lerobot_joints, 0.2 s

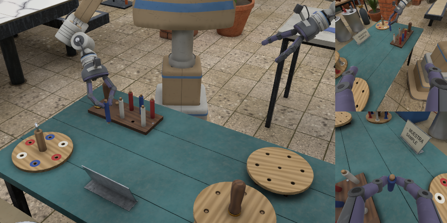R joints 12 37 -5 107 -59 -32 147, 476 -270 134, 64 39 -66, 52 -86 -1, 10, tips 0 -12 146, 0 14 146. L joints 78 58 -58 77 -83 39 118, 432 279 319, 8 -82 -56, -100 -6 -5, 126, tips 0 75 146, 0 -74 147. Torso joints 570. Base. Camera 1457 -38 776, -82 -2 -57, -2 100 0
{"right_j1.pos": 12.3, "right_j2.pos": 37.1, "right_j3.pos": -5.5, "right_j4.pos": 107.0, "right_j5.pos": -59.3, "right_j6.pos": -31.9, "right_j7.pos": 146.8, "right_grip.pos": 8, "right_thumb_x.pos": 0.0, "right_thumb_y.pos": -12.3, "right_thumb_z.pos": 145.6, "right_index_x.pos": 0.0, "right_index_y.pos": 14.1, "right_index_z.pos": 146.3, "left_j1.pos": 77.6, "left_j2.pos": 58.3, "left_j3.pos": -58.4, "left_j4.pos": 77.1, "left_j5.pos": -82.7, "left_j6.pos": 39.1, "left_j7.pos": 117.6, "left_grip.pos": 100, "left_thumb_x.pos": 0.0, "left_thumb_y.pos": 74.6, "left_thumb_z.pos": 146.0, "left_index_x.pos": 0.0, "left_index_y.pos": -74.1, "left_index_z.pos": 146.5, "t1.pos": 569.7, "forward.pos": 0.0, "left.pos": 0.0, "turn_left.pos": 0.0}

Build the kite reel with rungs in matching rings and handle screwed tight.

{"right_j1.pos": 15.5, "right_j2.pos": 37.1, "right_j3.pos": -4.3, "right_j4.pos": 102.1, "right_j5.pos": -56.8, "right_j6.pos": -35.2, "right_j7.pos": 147.2, "right_grip.pos": 0, "right_thumb_x.pos": 0.0, "right_thumb_y.pos": 9.6, "right_thumb_z.pos": 134.2, "right_index_x.pos": 0.0, "right_index_y.pos": -19.4, "right_index_z.pos": 127.5, "left_j1.pos": 77.6, "left_j2.pos": 58.4, "left_j3.pos": -58.4, "left_j4.pos": 77.2, "left_j5.pos": -82.7, "left_j6.pos": 39.1, "left_j7.pos": 117.6, "left_grip.pos": 100, "left_thumb_x.pos": 0.0, "left_thumb_y.pos": 74.6, "left_thumb_z.pos": 146.0, "left_index_x.pos": 0.0, "left_index_y.pos": -74.1, "left_index_z.pos": 146.5, "t1.pos": 569.7, "forward.pos": 0.0, "left.pos": -0.1, "turn_left.pos": 0.0}
